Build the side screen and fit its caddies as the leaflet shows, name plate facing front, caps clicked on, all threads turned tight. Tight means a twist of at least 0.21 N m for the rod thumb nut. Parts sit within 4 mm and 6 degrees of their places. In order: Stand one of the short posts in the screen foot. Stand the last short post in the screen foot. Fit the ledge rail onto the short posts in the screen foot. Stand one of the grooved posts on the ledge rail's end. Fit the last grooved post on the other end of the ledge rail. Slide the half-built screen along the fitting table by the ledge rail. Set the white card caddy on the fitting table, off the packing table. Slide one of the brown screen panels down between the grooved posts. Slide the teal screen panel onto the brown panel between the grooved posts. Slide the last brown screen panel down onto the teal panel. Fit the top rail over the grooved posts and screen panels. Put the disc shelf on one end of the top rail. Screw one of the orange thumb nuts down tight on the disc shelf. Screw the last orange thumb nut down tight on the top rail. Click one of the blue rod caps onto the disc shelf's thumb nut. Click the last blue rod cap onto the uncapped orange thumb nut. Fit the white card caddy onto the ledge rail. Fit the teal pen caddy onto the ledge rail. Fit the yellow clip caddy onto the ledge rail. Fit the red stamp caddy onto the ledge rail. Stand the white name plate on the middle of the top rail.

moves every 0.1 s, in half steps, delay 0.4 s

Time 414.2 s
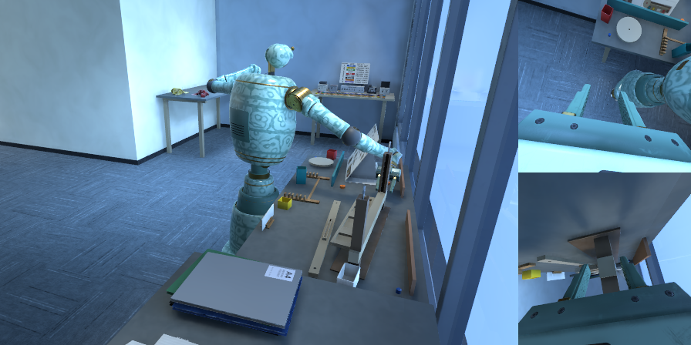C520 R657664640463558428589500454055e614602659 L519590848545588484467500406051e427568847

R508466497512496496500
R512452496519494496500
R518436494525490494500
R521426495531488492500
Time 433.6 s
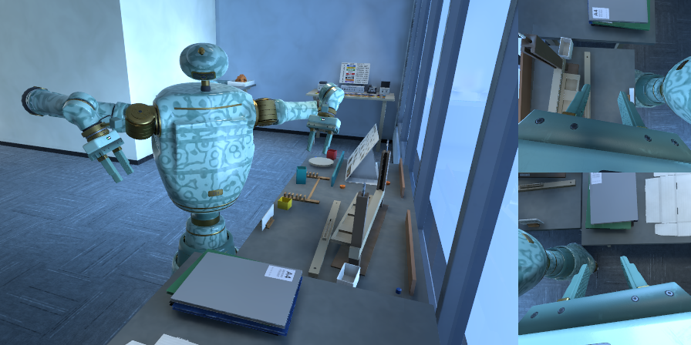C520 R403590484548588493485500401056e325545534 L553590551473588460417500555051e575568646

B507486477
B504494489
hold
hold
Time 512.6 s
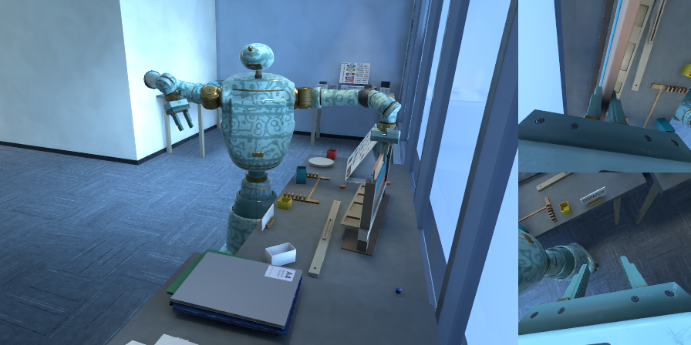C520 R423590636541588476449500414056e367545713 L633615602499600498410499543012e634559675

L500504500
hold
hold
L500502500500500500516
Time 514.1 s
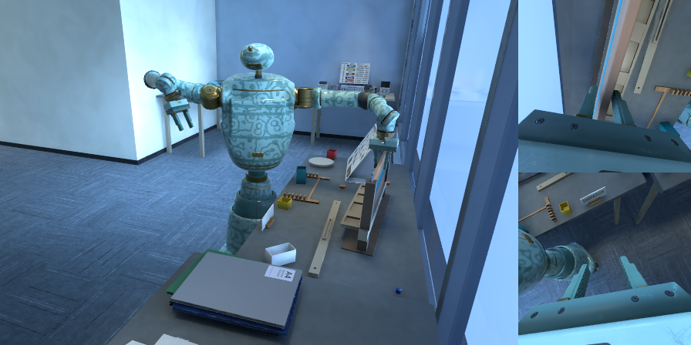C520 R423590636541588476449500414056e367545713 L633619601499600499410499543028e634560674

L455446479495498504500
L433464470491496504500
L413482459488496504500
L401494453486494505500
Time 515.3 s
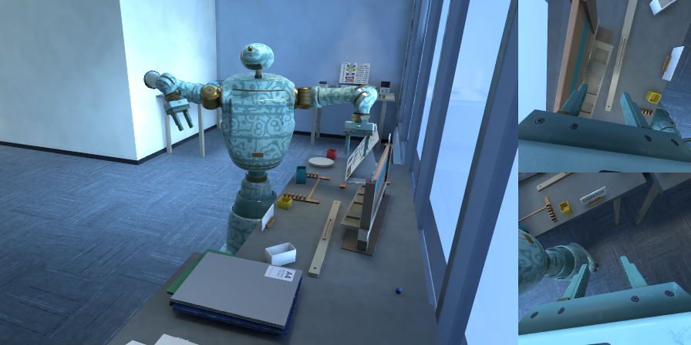C520 R423590636541588476449500414056e367545713 L596603584493598482407500536060e625553660

L471612487494498502500
L471610487494498502500
L473598490494500502500
L479582491494500502500e480536483
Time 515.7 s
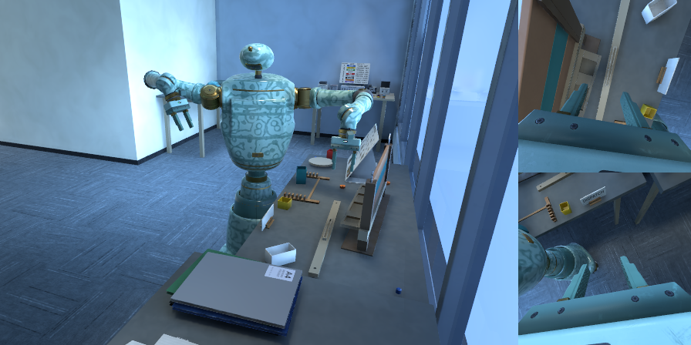C520 R423590636541588476449500414056e367545713 L587619579491597477406500535060e623558656

L486560495
L493538498
L497518500
L500506500
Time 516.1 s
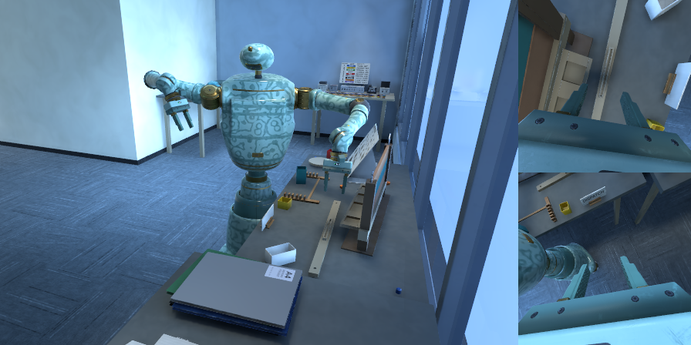C520 R423590636541588476449500414056e367545713 L579643576490596474406500534060e617570650

hold
hold
L502510499
L499524496
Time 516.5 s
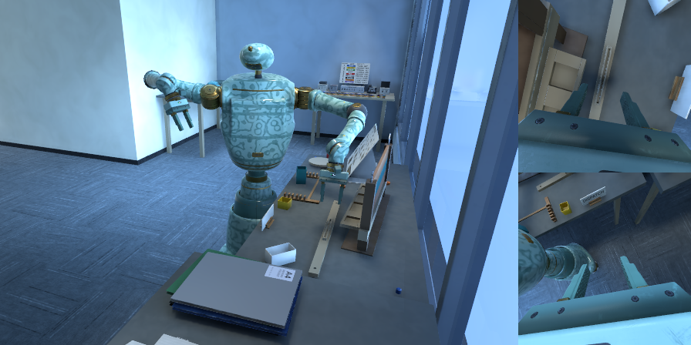C520 R423590636541588476449500414056e367545713 L578650575490596472406500533060e616572649

L496546491498500501500
L495564486
L495574486
L495572486
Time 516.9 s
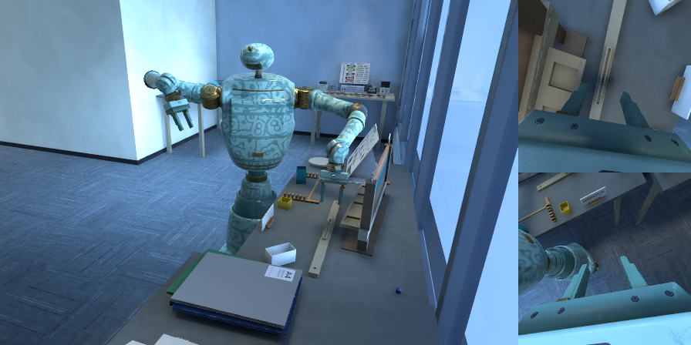C520 R423590636541588476449500414056e367545713 L578651575490596472406500533060e616573649

L496564488
L497556492497500500500
L498548494
L498540494498500501500
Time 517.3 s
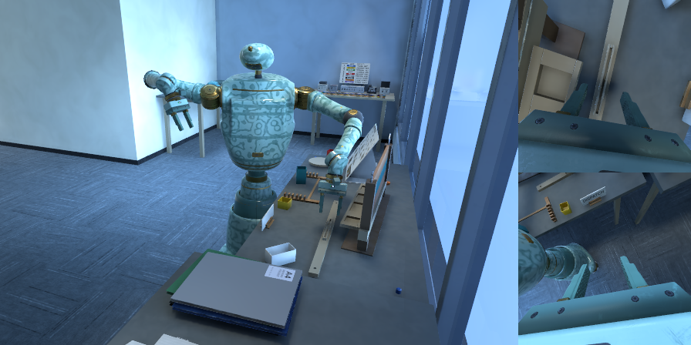C520 R423590636541588476449500414056e367545713 L577663572489595472406499533060e611580647

L498528494
L499518498
L500508500
hold
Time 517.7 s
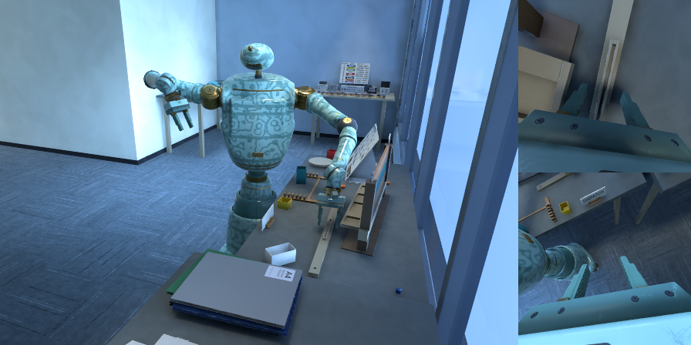C520 R423590636541588476449500414056e367545713 L577676570490595471406500533060e604589645

hold
L500500500500500500460
L500500500500500500460
L500500500500500500460
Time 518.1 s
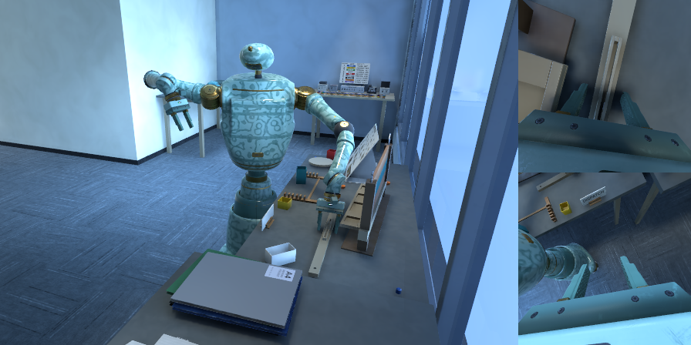C520 R423590636541588476449500414056e367545713 L576680569489595471406499534060e602592644

L501498502500500500467
hold
L500498500
hold
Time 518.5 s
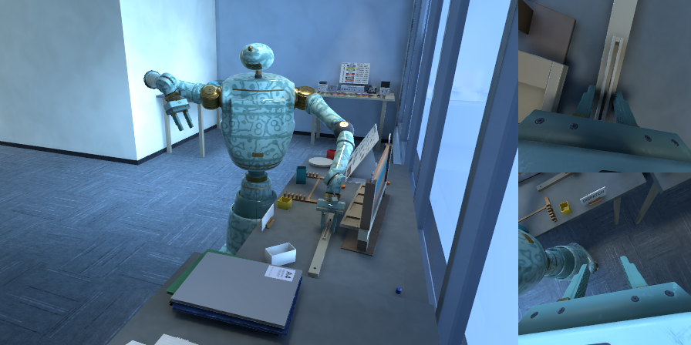C520 R423590636541588476449500414056e367545713 L576681569489595471406499534034e601592644

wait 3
L500490500e505488496
L500480500e509480496
L500464500
L501446502
L505426504
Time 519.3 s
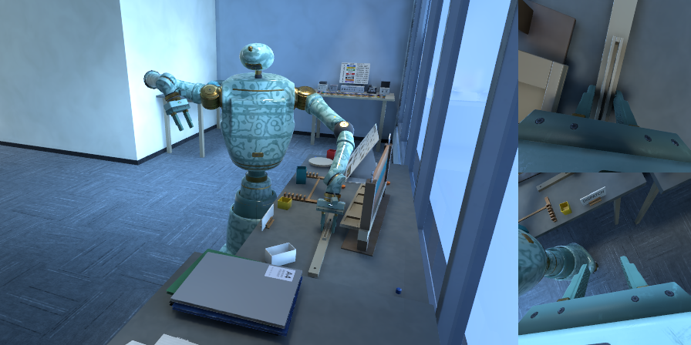C520 R423590636541588476449500414056e367545713 L576680569489595471406499534034e602592644

L512410506
L516400508
L520394510
L524390512e541440525
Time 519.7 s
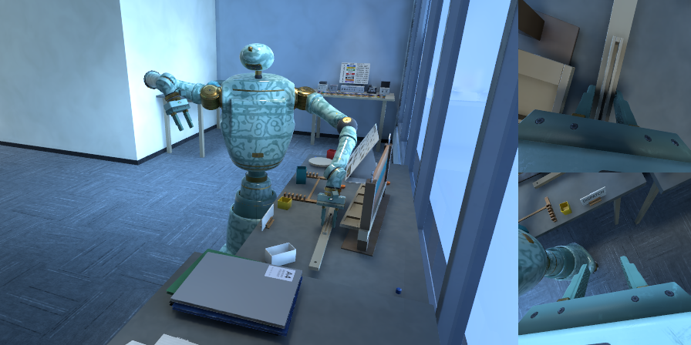C520 R423590636541588476449500414056e367545713 L577670569489595471406500533034e607585645

L527388513e537440527
L527386513500502500500e533444528
L524386512e530450530
L524386512e526452528
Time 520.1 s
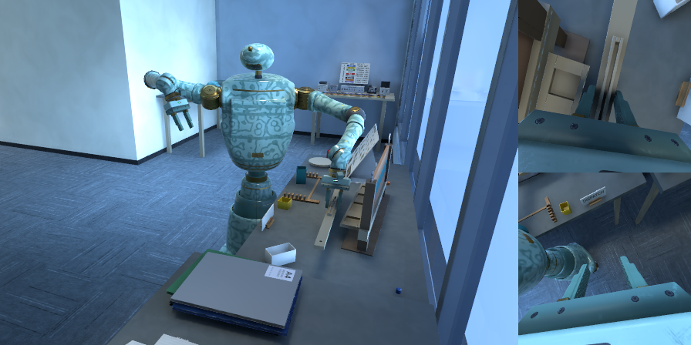C520 R423590636541588476449500414056e367545713 L580652571489595471406499534034e613576648

L525386514e523454528
L527386513498502501500e519458526
L528388514e516460525
L533398518497502500500e517462530
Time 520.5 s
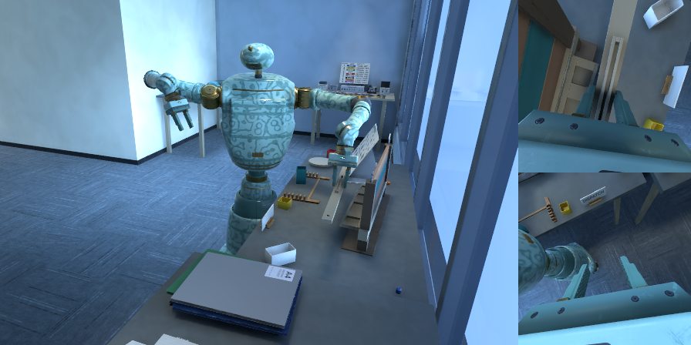C520 R423590636541588476449500414056e367545713 L586626575489595472406499535034e622562655

L545412524499502498500e519472533
L559436534500504500500e527486540
L572458541
L587476548500504500500
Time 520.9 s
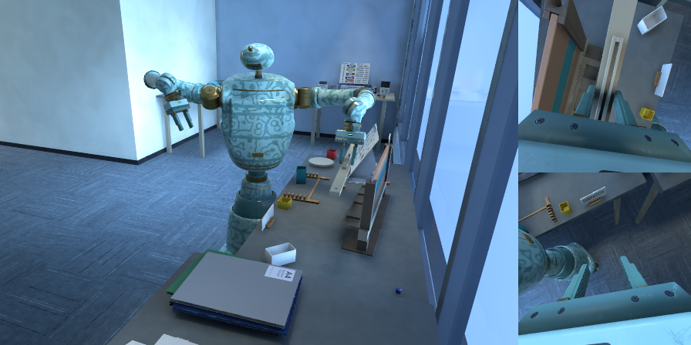C520 R423590636541588476449500414056e367545713 L592604578489595472407500536034e625553661

L595488555500504500500
L599496557500504500500
L595498555502502499500
L584498547502502499500
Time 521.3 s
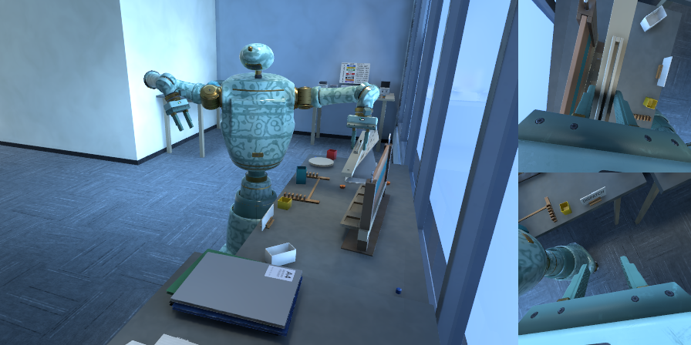C520 R423590636541588476449500414056e367545713 L604594585488595472408500538034e630552668

L570496541
L550496531500502500500
L530496518
L513498508
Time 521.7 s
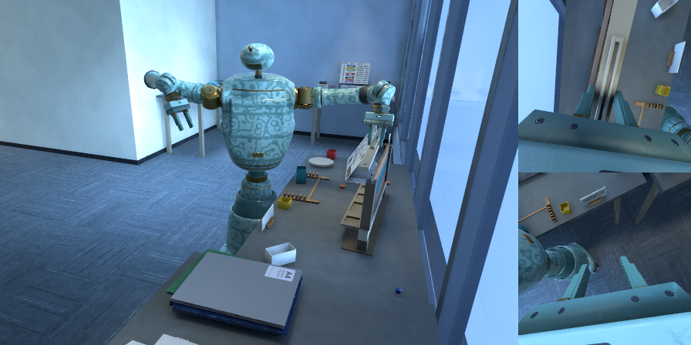C520 R423590636541588476449500414056e367545713 L626594597487595473409500542034e637556683

hold
hold
L500496503
hold
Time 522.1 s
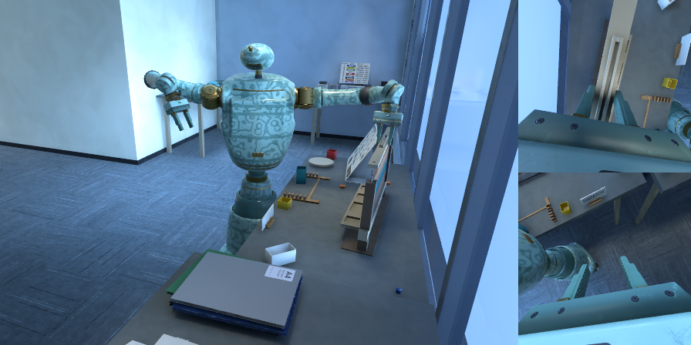C520 R423590636541588476449500414056e367545713 L634594602487595473410500543034e638557687

L498498501
L497500500498502501500
L497502500
L499502498
hold
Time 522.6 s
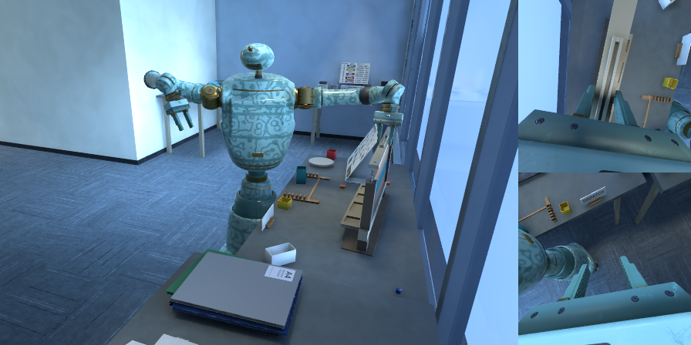C520 R423590636541588476449500414056e367545713 L634594602487595473410500543034e638558687

hold
L500496503
hold
hold
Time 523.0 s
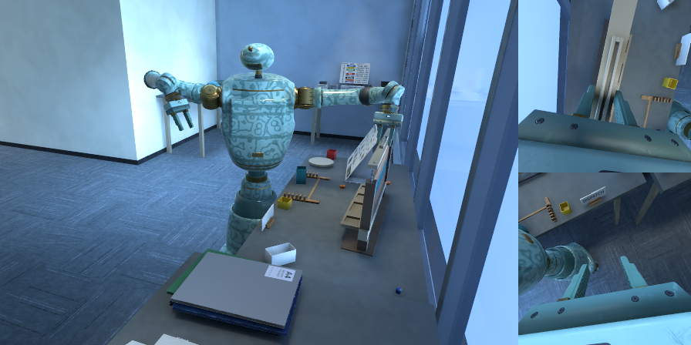C520 R423590636541588476449500414056e367545713 L633595601486595473410500543034e638558687

L498498501
L498502501
L500506503
L500506503
L500506503
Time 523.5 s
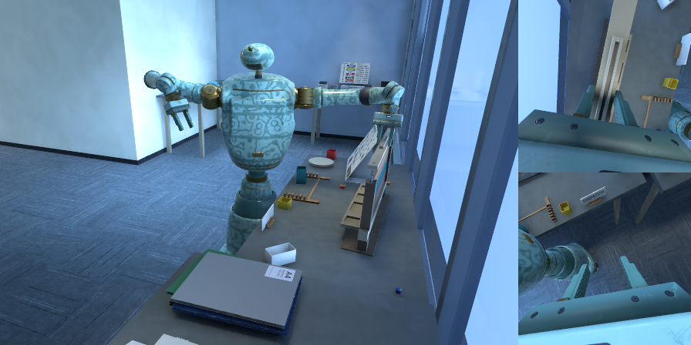C520 R423590636541588476449500414056e367545713 L633595601487595473410500543034e638558687

L498504501
hold
hold
hold
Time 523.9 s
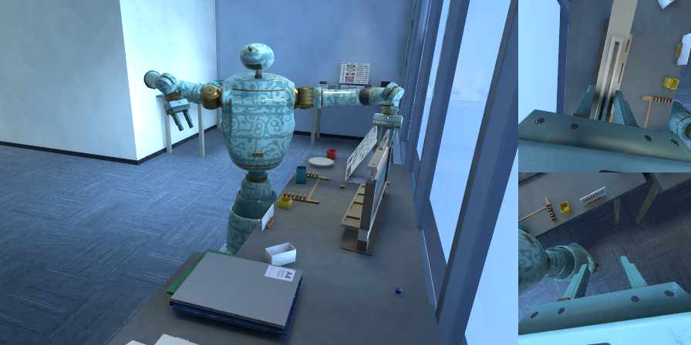C520 R423590636541588476449500414056e367545713 L633597601487595473410500543034e638559688

hold
L500498500
L500502500
L500504500
L501504502
L500504503
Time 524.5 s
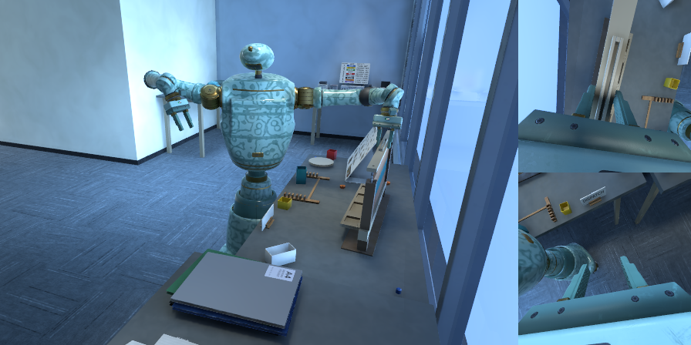C520 R423590636541588476449500414056e367545713 L633598601487595473410500544034e638559687

L500504503
L500502503
hold
L500498500
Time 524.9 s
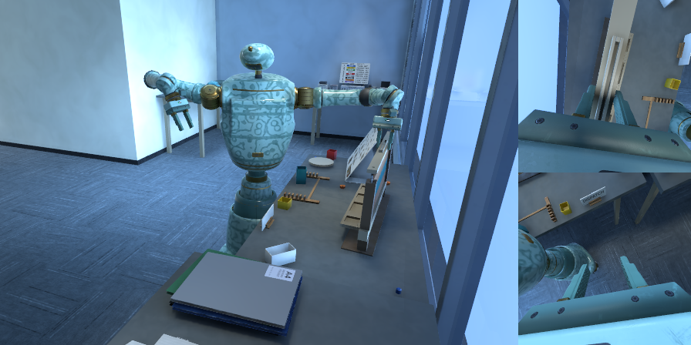C520 R423590636541588476449500414056e367545713 L633600601486595473410500543034e638559688

hold
hold
L498500501
L498506501501500502500
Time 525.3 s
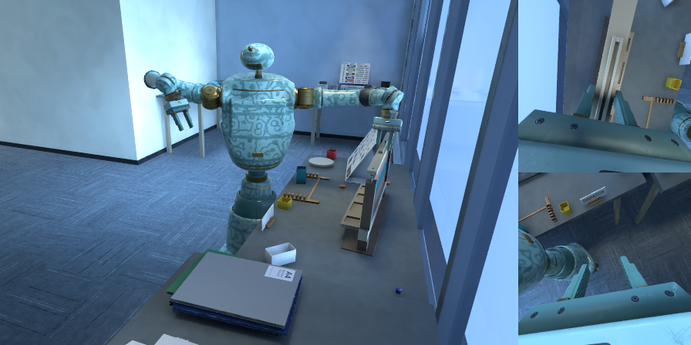C520 R423590636541588476449500414056e367545713 L633600601487595473410500543034e638559688

L500512500504500502500
L502514499505500504500
L500512500
L500512500
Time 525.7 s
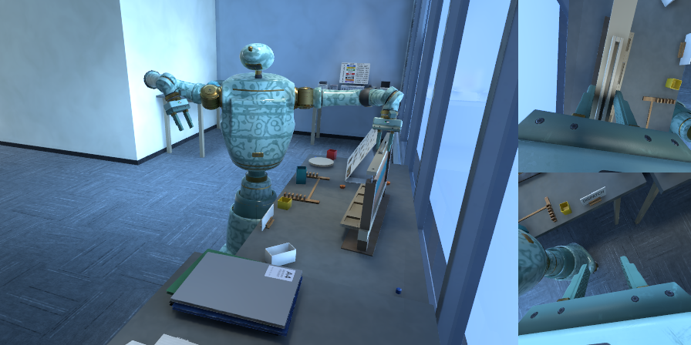C520 R423590636541588476449500414056e367545713 L633601601486595473410500543034e638559688

L500510500
L500506500
hold
hold
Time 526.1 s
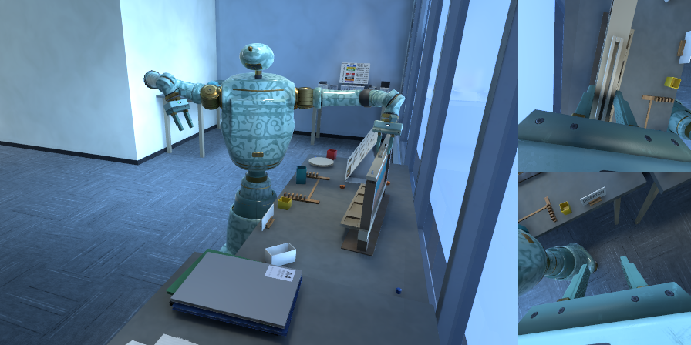C520 R423590636541588476449500414056e367545713 L633605601485596475410497544034e638560686

L500498500
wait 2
L500498500
L500502500497500500500
L498506501
L498508501496500498500
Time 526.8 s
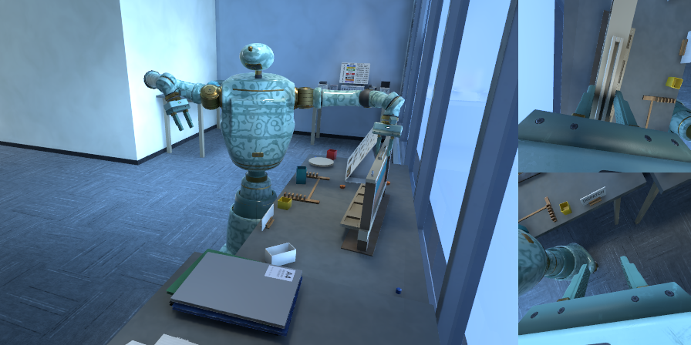C520 R423590636541588476449500414056e367545713 L633606601485596476410497544034e638560686

L500510503496500498500
L500510503496500498500
L498506501497500500500
L498502501
hold
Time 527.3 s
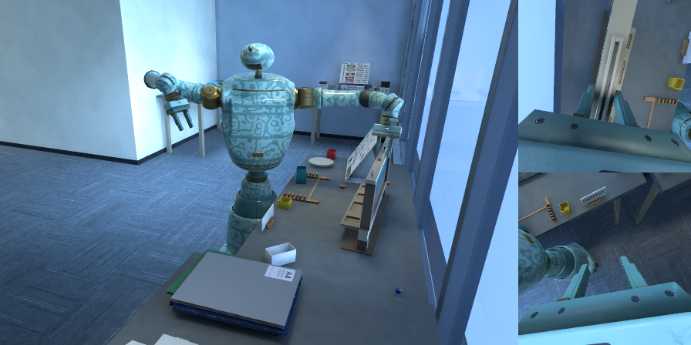C520 R423590636541588476449500414056e367545713 L633608601486596474410498544034e638561687

hold
L500502503500500500516
hold
hold
hold
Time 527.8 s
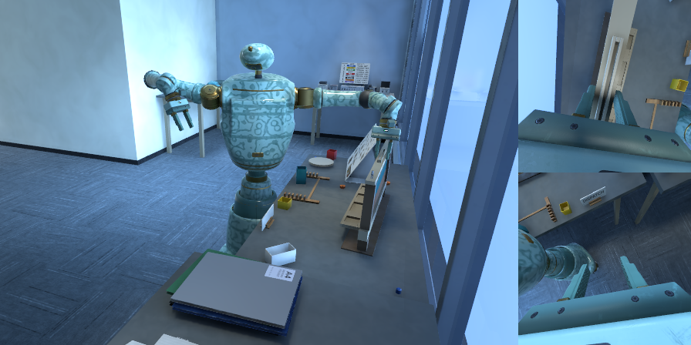C520 R423590636541588476449500414056e367545713 L633610601486595472410500543034e639561688

hold
L500498500
hold
hold
hold
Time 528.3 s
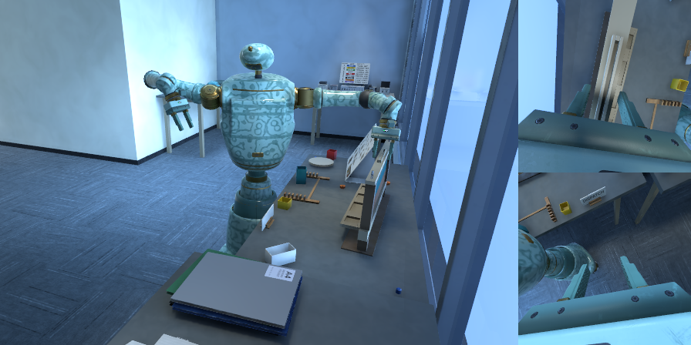C520 R423590636541588476449500414056e367545713 L633610601486595472410500543050e639562689

L501492502
L502482503500500500503
L502468506
L503454508500500500510
L503436508
L505426506
Re500500500 L504428505e496478495
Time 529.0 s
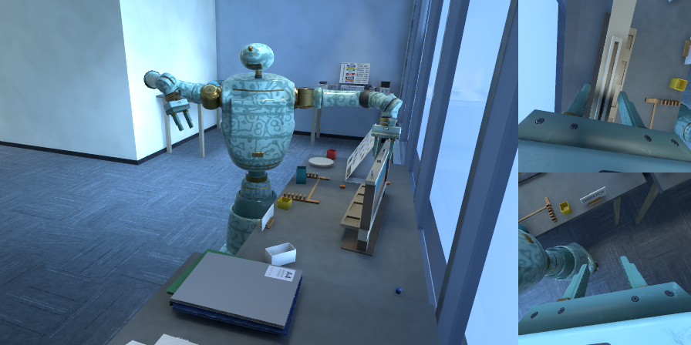C520 R423590636541588476449500414056e367545713 L634607602486595472410500544050e639561689

L502438503
L500452503
L500470503
L501486502
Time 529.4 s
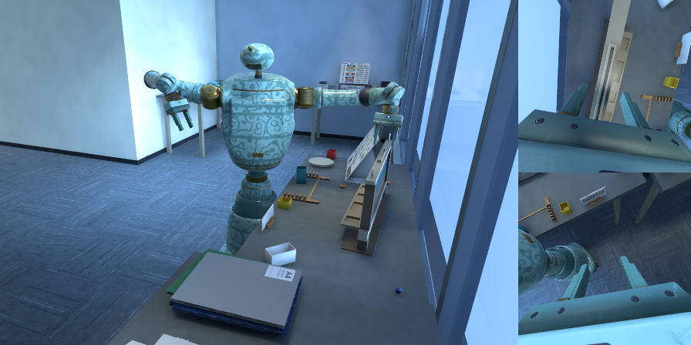C520 R423590636541588476449500414056e367545713 L634594603486595472410500544060e639559689

L500494500
hold
hold
hold
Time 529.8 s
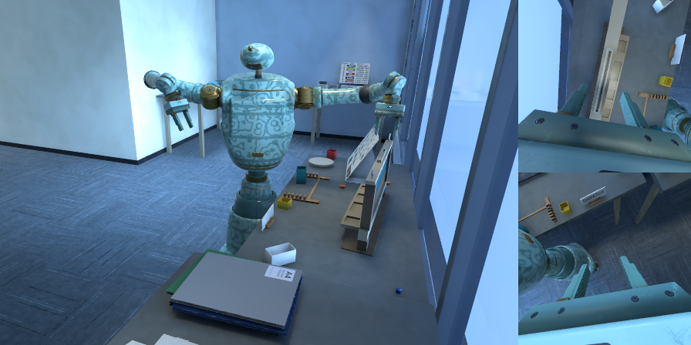C520 R423590636541588476449500414056e367545713 L634585604486595472410500544060e638556688

B500498504
B499496511
B498493520
B498490529
B498487538
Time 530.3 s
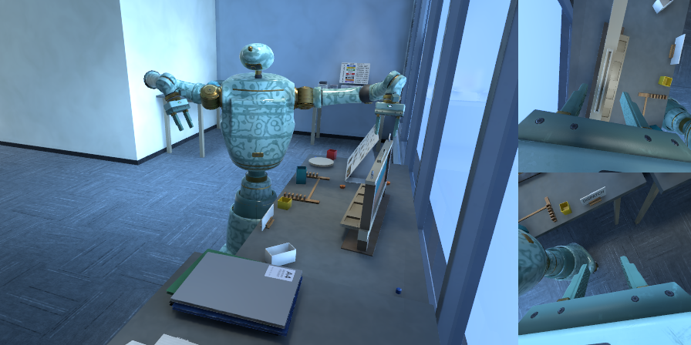C520 R423590636541588476449500414056e366545713 L635585604486595472410500543060e638556688

B497485545
B496482552
B496480559
B496478565
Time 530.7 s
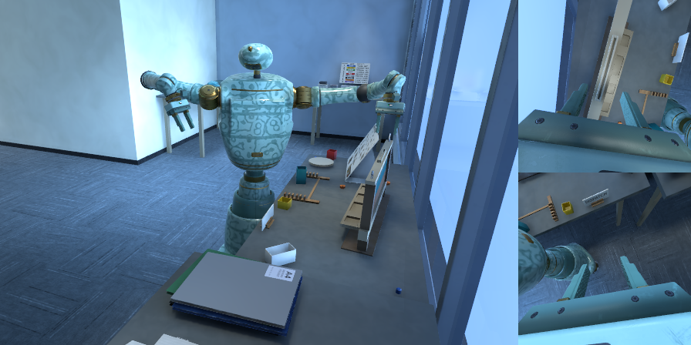C520 R425590632543588479455500411056e364545707 L639585614488595471407500537060e637556695

B496476570
L500500500 B496474575
B496473579
B495472582
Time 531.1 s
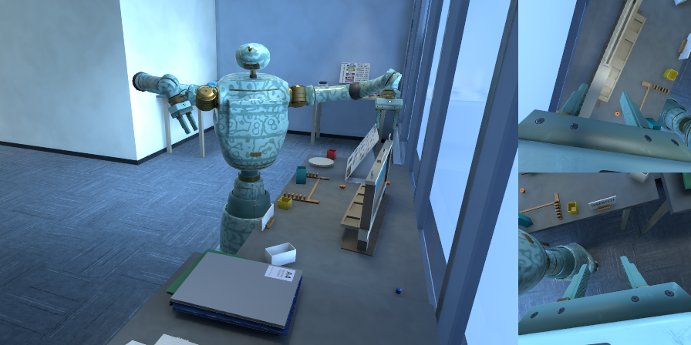C520 R434590620546588487472500404056e360545681 L647585642494595470402500520060e629556724

B495471583
B495471584
B495471585
B495471584
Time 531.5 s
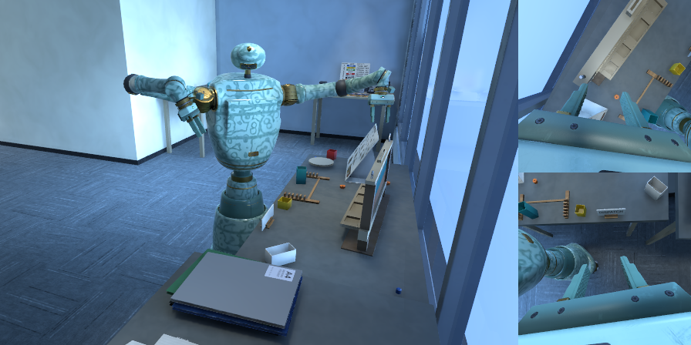C520 R448590608548588498495500400056e362545650 L650585678501595469400500497060e614556754

B496471582
B496472580
B496474577
B496476572
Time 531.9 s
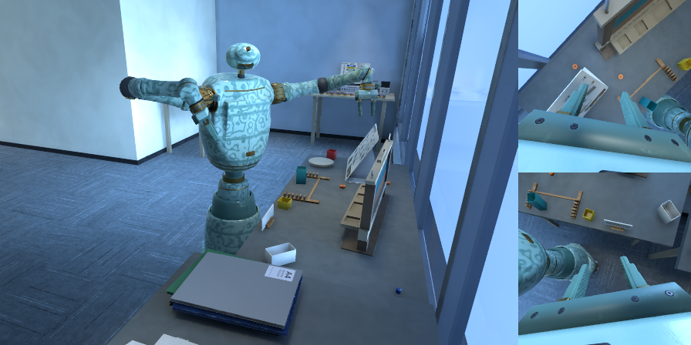C520 R465590600547588510520500402056e371545619 L643585717508595470404500472060e590556782

B496477566
B496479561
B496481555
B497484547
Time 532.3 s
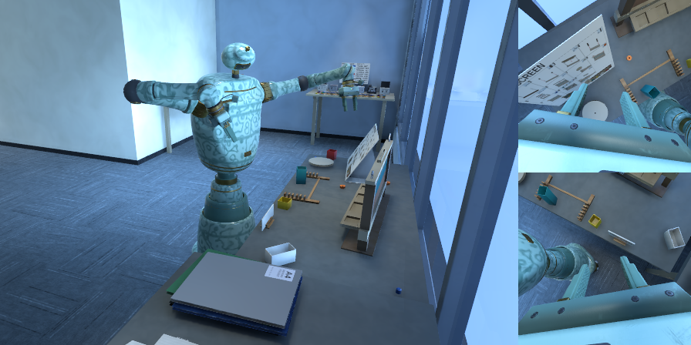C520 R480590595544588519539500408056e382545599 L631585746514595472411500453060e569556797

B497487539
B498489532
B498492524
B499495515
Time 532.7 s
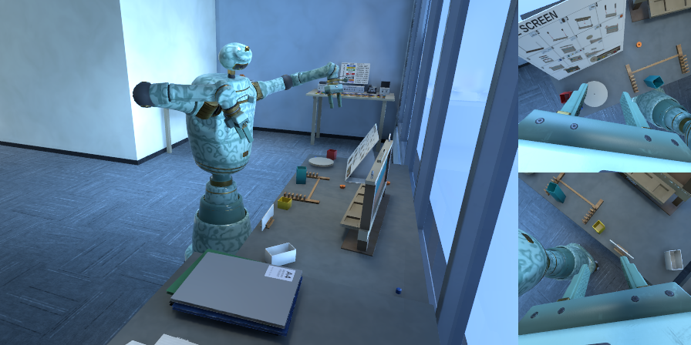C520 R494590595540588527556500417056e401545577 L615585772519595475422500438060e541556811

hold
hold
hold
hold
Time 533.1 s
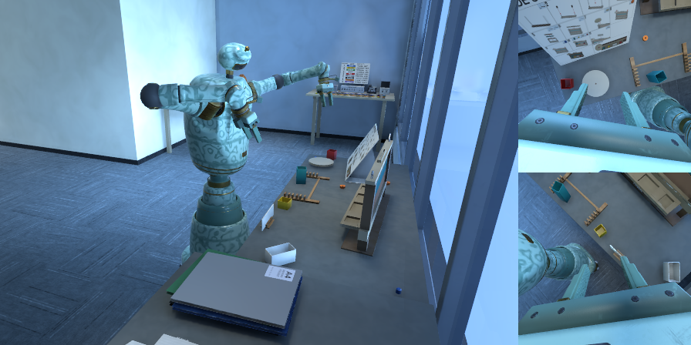C520 R500590595538588530562500421056e408545571 L607585780521595477427500432060e530556814

L497506500503500498500
L494516499505500494500
L490530500512500489500
L486542501517500483500
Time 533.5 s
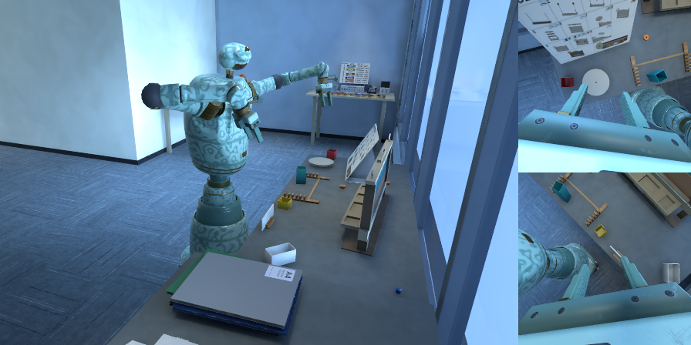C520 R500590595537588530562500421056e408545570 L607585781521595477427500432060e530556814

L480556500522500479500
L477564499525500477500
L476568498526502474500
L476568498527502473500
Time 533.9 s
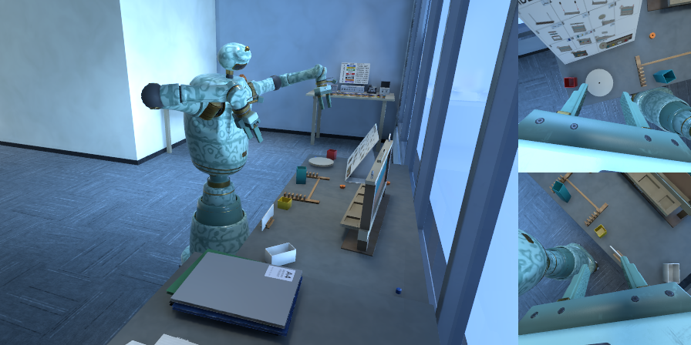C520 R500590595538588530562500421056e408545571 L605592781528595485427511432060e526559817

L476568498527500473500
L476566498527500473500
L478566497527502473500
L476566498527502473500
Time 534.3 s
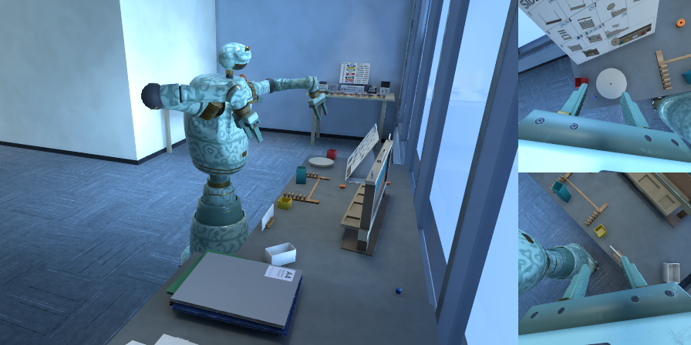C520 R500590595538588530562500421056e408545571 L601604780543590501431534436060e520563821

L475566496527500473500
L475564496527500473500
L476562495527502473500
L475562493527502473500
